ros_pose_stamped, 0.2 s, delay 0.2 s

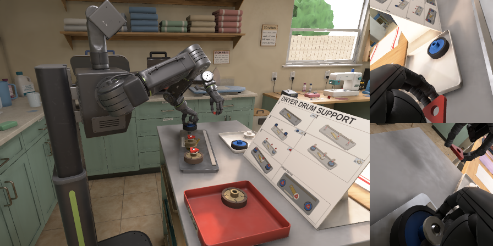R 471 59 60, 0 -1 -100, 98 -18 0, 10, tips 14 24 90, 15 55 91, 6 38 53, -9 35 47, -18 35 43. L 633 66 111, 0 0 -100, -10 99 0, 29, tips 12 -18 105, 20 -60 106, 5 -60 105, -9 -36 47, -18 -35 43. Base. Camera -36 -900 434, 42 85 -31, 90 -45 -1
right_pose: {position: {x: 0.4706, y: 0.0593, z: 0.0596}, orientation: {x: 0.767, y: 0.641, z: -0.003, w: 0.002}}
right_gripper: {position: 0.0103}
right_thumb: {thumb_x: 0.0142, thumb_y: 0.0237, thumb_z: 0.0902}
right_index: {index_x: 0.0151, index_y: 0.0554, index_z: 0.0910}
right_middle: {middle_x: 0.0056, middle_y: 0.0378, middle_z: 0.0527}
right_ring: {ring_x: -0.0088, ring_y: 0.0352, ring_z: 0.0472}
right_little: {little_x: -0.0183, little_y: 0.0352, little_z: 0.0425}
left_pose: {position: {x: 0.6327, y: 0.0665, z: 0.1110}, orientation: {x: 0.051, y: -0.999, z: -0.001, w: 0.001}}
left_gripper: {position: 0.0291}
left_thumb: {thumb_x: 0.0124, thumb_y: -0.0182, thumb_z: 0.1049}
left_index: {index_x: 0.0199, index_y: -0.0596, index_z: 0.1057}
left_middle: {middle_x: 0.0054, middle_y: -0.0602, middle_z: 0.1052}
left_ring: {ring_x: -0.0087, ring_y: -0.0358, ring_z: 0.0474}
left_little: {little_x: -0.0181, little_y: -0.0350, little_z: 0.0432}
base: {forward: 0.0000, left: 0.0000, turn_left: 0.000}

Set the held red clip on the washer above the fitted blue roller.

right_pose: {position: {x: 0.4707, y: 0.0591, z: 0.0510}, orientation: {x: 0.767, y: 0.641, z: -0.002, w: 0.002}}
right_gripper: {position: 0.0084}
right_thumb: {thumb_x: 0.0142, thumb_y: 0.0236, thumb_z: 0.0897}
right_index: {index_x: 0.0150, index_y: 0.0549, index_z: 0.0905}
right_middle: {middle_x: 0.0056, middle_y: 0.0378, middle_z: 0.0526}
right_ring: {ring_x: -0.0090, ring_y: 0.0353, ring_z: 0.0472}
right_little: {little_x: -0.0180, little_y: 0.0352, little_z: 0.0423}
left_pose: {position: {x: 0.6326, y: 0.0666, z: 0.1111}, orientation: {x: 0.051, y: -0.999, z: -0.001, w: 0.001}}
left_gripper: {position: 0.0141}
left_thumb: {thumb_x: 0.0121, thumb_y: -0.0282, thumb_z: 0.1030}
left_index: {index_x: 0.0194, index_y: -0.0557, index_z: 0.1051}
left_middle: {middle_x: 0.0052, middle_y: -0.0553, middle_z: 0.1039}
left_ring: {ring_x: -0.0090, ring_y: -0.0352, ring_z: 0.0469}
left_little: {little_x: -0.0178, little_y: -0.0350, little_z: 0.0433}
base: {forward: 0.0001, left: 0.0001, turn_left: 0.000}
